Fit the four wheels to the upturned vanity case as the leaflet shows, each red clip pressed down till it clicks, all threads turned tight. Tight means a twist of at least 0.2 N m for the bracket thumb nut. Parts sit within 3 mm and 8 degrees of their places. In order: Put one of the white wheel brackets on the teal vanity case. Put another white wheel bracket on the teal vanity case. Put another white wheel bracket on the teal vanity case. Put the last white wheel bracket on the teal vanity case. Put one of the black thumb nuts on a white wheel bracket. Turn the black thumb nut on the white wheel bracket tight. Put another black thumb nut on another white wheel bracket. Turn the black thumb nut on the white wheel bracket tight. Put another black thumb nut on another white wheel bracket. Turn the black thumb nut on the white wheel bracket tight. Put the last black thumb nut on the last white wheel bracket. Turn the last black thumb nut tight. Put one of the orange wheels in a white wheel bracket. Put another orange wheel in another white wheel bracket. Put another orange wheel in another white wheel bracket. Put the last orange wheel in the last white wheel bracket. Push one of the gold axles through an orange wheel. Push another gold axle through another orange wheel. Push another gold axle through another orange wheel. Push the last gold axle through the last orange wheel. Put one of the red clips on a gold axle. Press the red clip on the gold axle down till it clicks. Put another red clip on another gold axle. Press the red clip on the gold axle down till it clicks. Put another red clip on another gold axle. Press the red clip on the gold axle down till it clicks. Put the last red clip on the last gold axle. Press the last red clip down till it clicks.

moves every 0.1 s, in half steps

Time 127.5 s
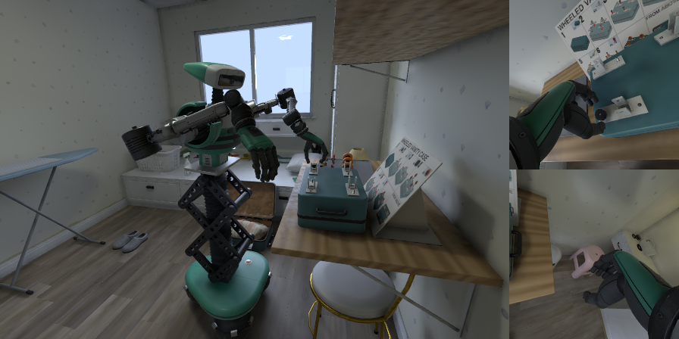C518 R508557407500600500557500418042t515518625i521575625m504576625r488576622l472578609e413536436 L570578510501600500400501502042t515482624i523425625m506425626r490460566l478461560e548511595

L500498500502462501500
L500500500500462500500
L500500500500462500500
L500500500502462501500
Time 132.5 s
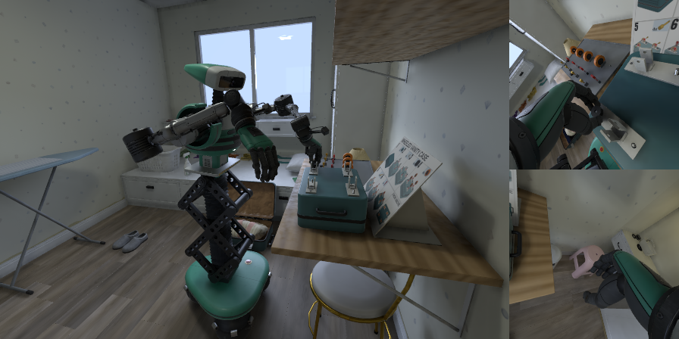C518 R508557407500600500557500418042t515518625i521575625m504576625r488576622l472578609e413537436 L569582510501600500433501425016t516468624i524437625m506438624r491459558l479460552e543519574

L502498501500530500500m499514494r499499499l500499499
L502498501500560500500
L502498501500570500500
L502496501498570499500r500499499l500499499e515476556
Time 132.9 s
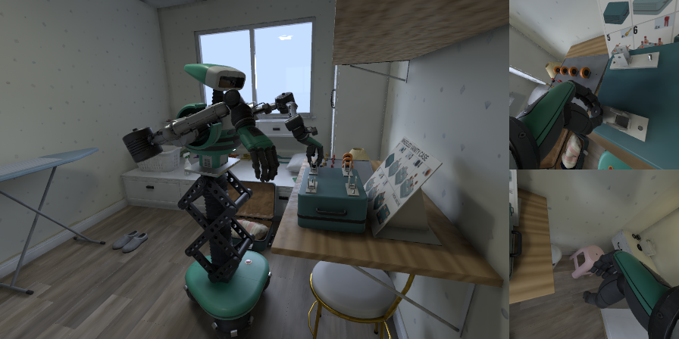C518 R507557407500600500557500418042t515518625i521575625m504576625r488576622l472578609e413537436 L569582510501600501409501458016t516468624i524437625m506438625r490459557l479459552e546517582

L502496501498572499500
L503496499500572500500
L503496499500572500500e513492564
L503496499498572499500
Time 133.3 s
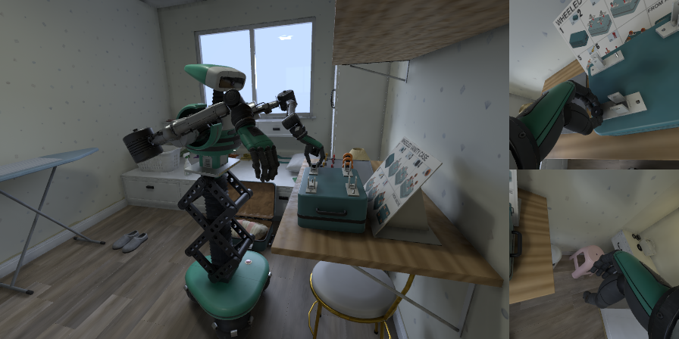C518 R508556407500600500557500418042t515518625i521575625m504576625r488576622l472578609e414538436 L569582510501600501401501510016t516469624i523437625m506438625r490458556l478458551e549514595

L503496499498572499500e507494563
L501496498500572500500
L501494498500572500500
L501494498499572502500
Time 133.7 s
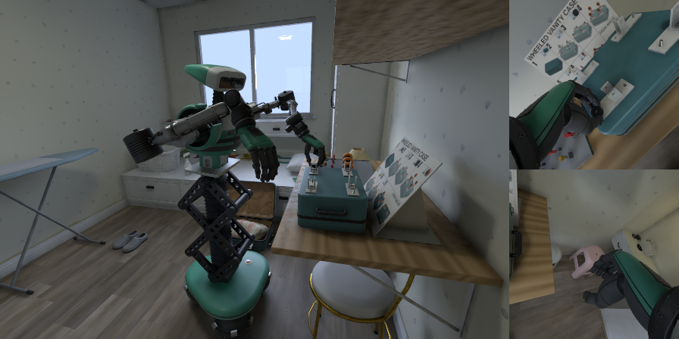C518 R508557407500600500557500418042t515518625i521575625m504576625r488576622l472578609e414538436 L569582510501600502416500553016t517469624i523437625m506439625r490458556l478458551e551514608

L501494498497572501500t501469487r500499499e502514547
L501494498498572499500
L499494497498572499500
L499494497499572502500
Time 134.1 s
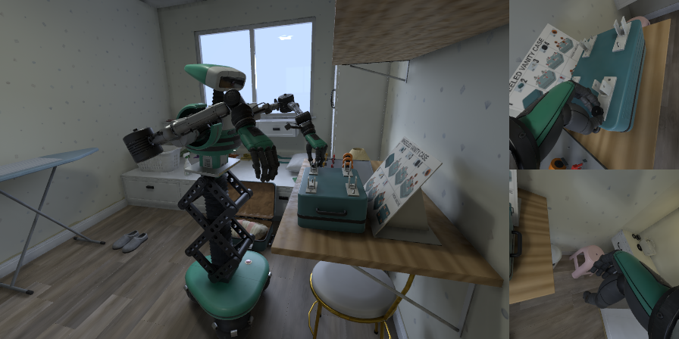C518 R508557407500600500557500418042t515518625i521575625m504576625r488576622l472578609e413538436 L569582510501600502460499592016t518469624i523437625m505439625r490457556l478458551e551518616

L499494497499572502500
L498494499497572501500t498469487
L497494501498572499500
L497494501498568499500t494469486i498518493
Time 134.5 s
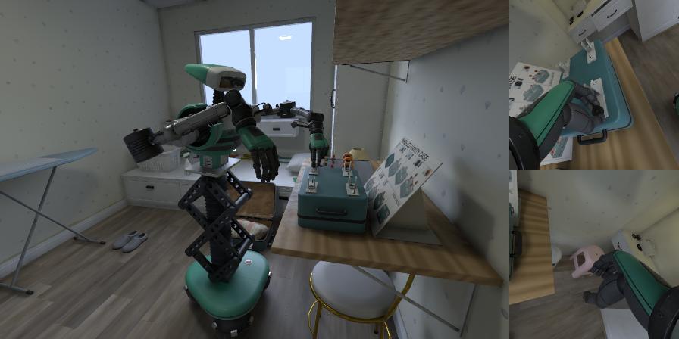C518 R508557407500600500557500418042t515518625i521575625m504576625r488576622l472578609e414538436 L569582510501600501505499600015t522468624i523436625m505440625r490457556l478458551e552528616

L496494500498544499500e503518481
L496494500500518500500t491470487
L497498501500496500500t489470487i498519493
hold
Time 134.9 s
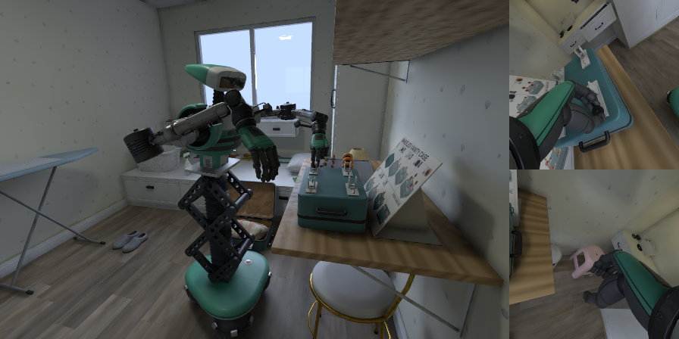C518 R508557407500600500557500418042t515518625i521575625m504576625r488576622l472578609e414538436 L570582510500600499519501598014t523467624i524436626m505440625r490457556l478458551e553530614

Lt488470486
hold
Lt487470486
Lt490478492i498513496m500508496
Lt497494498i499504499m500503499
Lt500501500i500499500m500499500
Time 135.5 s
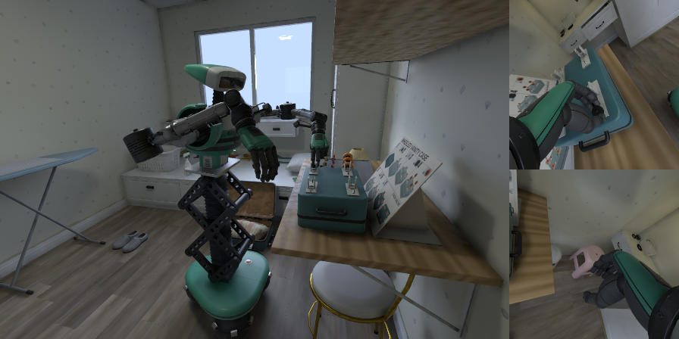C518 R508557407500600500557500418042t515518625i521575625m504576625r488576622l472578609e413538436 L569582510500600500519500598015t523468624i524436626m505440625r490457556l478458551e553530614

Lt500501500i500499500
Lt499501500i500498500m500498500
Lt499502500i500498500m500497500
Lt497507500i500494500m501492500r500501502l500501501
Lt494509500i500493500m501488500r500501504l500501503
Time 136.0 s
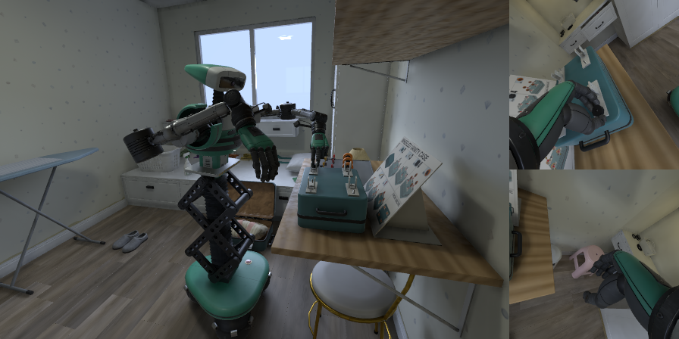C518 R508557407500600500557500418042t515518625i521575625m504576625r488576622l472578609e414538436 L570582510500600500520500598023t523472624i524431626m505437625r490458556l478459551e553530614

Lt494507500i500496500m502487500r500502507l501502506
Lt495503500i500500499m502487500
Lm502489500r500500502
Li500501500m502490501r500500502l500500502
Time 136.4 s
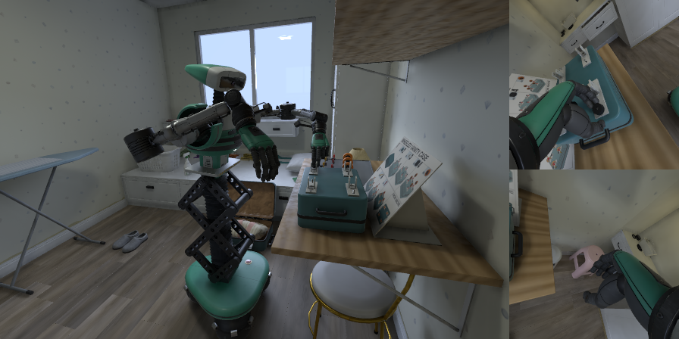C518 R508556408500600500557500418042t515518625i521575625m504576625r488576622l472578609e414538436 L570582511500600499519501598035t516479624i524428625m506430624r490459562l479461557e553530615

L492496493m503490501r500500502
L492484493m503491502l500500502
L491470500i500499500m503490501r500500502l500500502
L499466522m502492501
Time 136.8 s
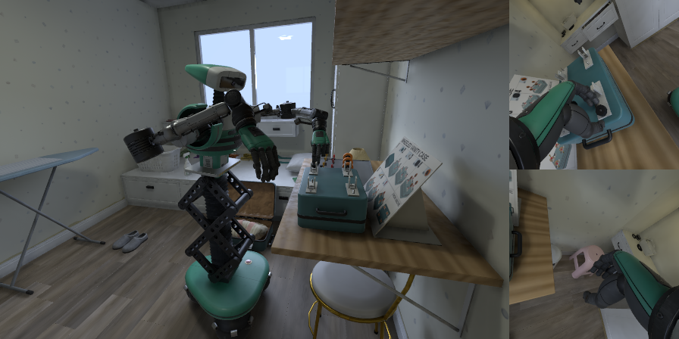C518 R508557407500600500557500418042t515518625i521575625m504576625r488576622l472578609e414538436 L570578511500600500519500598038t516479624i524428626m507423625r490459565l478461559e553529615

L513472548m502494501
L530488578501500498500m499503501
L540504597501496498500m498507500
L541514604502496501500m498507499e480506574
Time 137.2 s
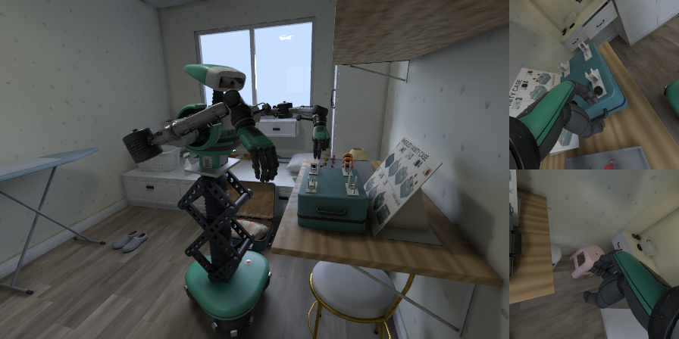C518 R508557407500600500557500418042t515518625i521575625m504576625r488576622l472578609e413538436 L577577528501600500518500598038t516479624i524427626m507424626r490459566l478461560e550530627

L540518602502496501500
L539520599500496500500
L538524601502496501500
L539522599502496501500
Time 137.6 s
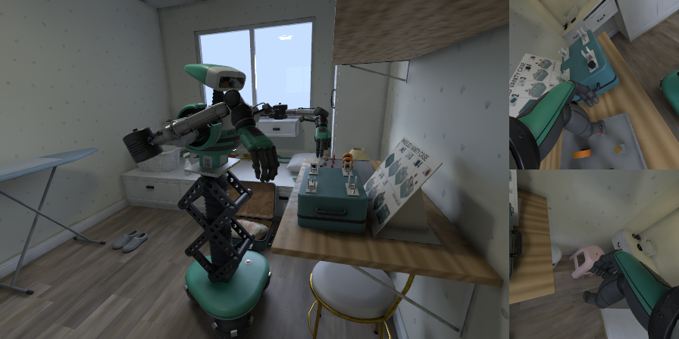C518 R508557407500600500557500418042t515518625i521575625m504576625r488576622l472578609e413538436 L585581551500600500515500599037t516479624i524427626m506427625r490459566l478461560e545533642

L539524599502496501500e470506550
L539528599500494500500e471504545
L539526599
L539526599502496501500
